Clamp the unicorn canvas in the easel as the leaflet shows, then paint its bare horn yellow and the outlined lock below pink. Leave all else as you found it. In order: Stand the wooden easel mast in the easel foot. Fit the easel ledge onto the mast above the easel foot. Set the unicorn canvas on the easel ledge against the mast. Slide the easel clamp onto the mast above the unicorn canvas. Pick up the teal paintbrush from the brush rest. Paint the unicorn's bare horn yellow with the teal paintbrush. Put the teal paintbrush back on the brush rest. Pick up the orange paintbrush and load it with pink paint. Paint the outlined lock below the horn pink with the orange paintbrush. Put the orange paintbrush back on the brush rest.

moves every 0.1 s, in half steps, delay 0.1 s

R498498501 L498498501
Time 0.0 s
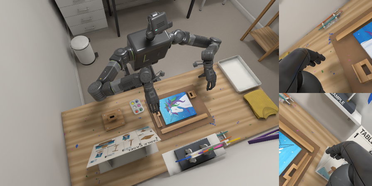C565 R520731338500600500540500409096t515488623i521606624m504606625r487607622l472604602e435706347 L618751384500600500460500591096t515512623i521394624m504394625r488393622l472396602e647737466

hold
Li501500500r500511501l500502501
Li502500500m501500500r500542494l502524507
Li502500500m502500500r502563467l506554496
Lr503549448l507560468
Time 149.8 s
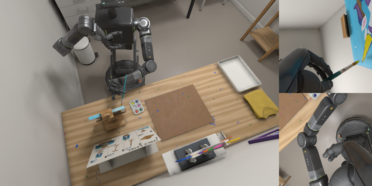C565 R467676420585528545482595474073t515503624i524590626m506590625r490541566l479540559e374690420 L472702342574455450564570531004t515462625i524443626m506443625r490457556l478458551e516749420

L461530498
L462530500t502490497i499504498
L465528500
L477518500
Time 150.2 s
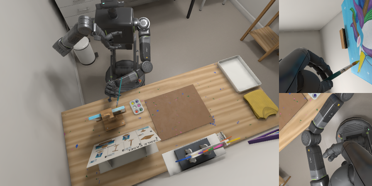C565 R467677420585528545483595474073t515503624i524590626m506590625r490541566l479540559e374690420 L464708341574455450564570531004t515462625i524443625m506443625r490457556l478458551e509750420

hold
L501498502
hold
hold
hold
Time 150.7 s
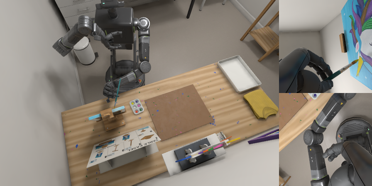C565 R467677420585528545483595474073t515503624i524590626m506590625r490541566l479540559e374690420 L462710341574455450564570531004t515462625i524443625m506443625r490457556l478458551e506750421

hold
hold
L503498501
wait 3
L503500498501498502500
L506504494
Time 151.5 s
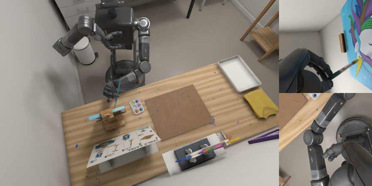C565 R467677420585528545483595474073t515503624i524590626m506590625r490541566l479540559e374690420 L462710341574455450564570531004t515462625i524443625m506443625r490457556l478458551e506750421

L510502494
L511496495
L516490500
L518484503
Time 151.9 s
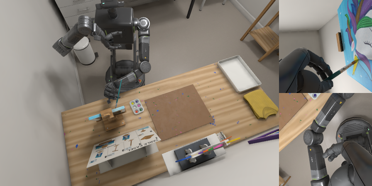C565 R467677420585528545483595474073t515503624i524590626m506590625r490541566l479540559e374690420 L464711339574455450564570532004t515462625i524443625m506443625r490457556l478458551e506750420

L521482504
L519480505
L519482505
L518482506
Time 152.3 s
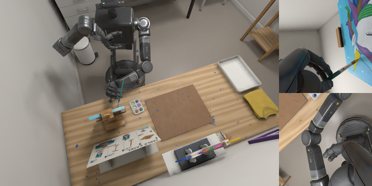C565 R467676420585528545483595474073t515503624i524590626m506590625r490541566l479540559e374690420 L467708340574456450563570532004t515462625i524443625m506443625r490457556l478458551e509750420

L510488508
L502492511
L497494514
L498492515
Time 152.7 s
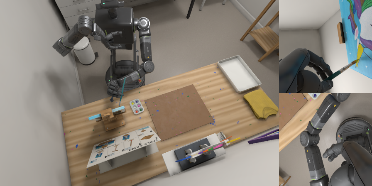C565 R467677420585528545483595474073t515503624i524590626m506590625r490541566l479540559e374690420 L469706341574455450564570532004t515462625i524443625m506443625r490457556l478458551e512750420

L500494512
hold
hold
hold
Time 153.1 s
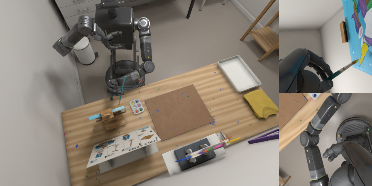C565 R467677420585528545483595474073t515503624i524590626m506590625r490541566l479540559e374690420 L469705342574455450563570532004t515462625i524443625m506443625r490457556l478458551e513750421

L509488527501502502500
L524478551504506507500e546508510
L552472562508512514500
L575474558511516519500
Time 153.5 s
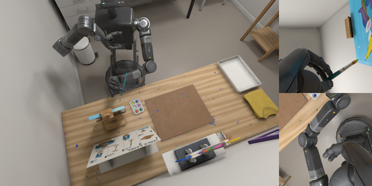C565 R467677420585528545483595474073t515503624i524590626m506590625r490541566l479540559e374690420 L472703348574459447562572531004t515462625i524443625m506443625r490457556l478458551e517751422

L595482552515520524500
L602492545514520527500t500490497e596510542
L607504538513518529500e595508548
L606514529513516532500e588506552
